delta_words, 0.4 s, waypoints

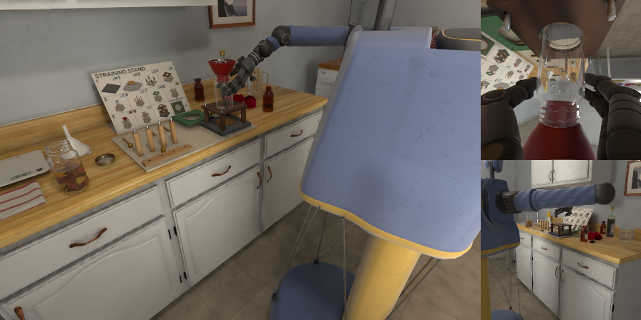R -82 310 1160, -73 53 -43, 50 -1 -87, 77, tips 0 -51 176, 15 49 178, -15 48 178. Base. Camera 1426, -1 52 86, 100 2 0

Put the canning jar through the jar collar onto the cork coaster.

R down 10 close 15t500537491i500469494m500469494
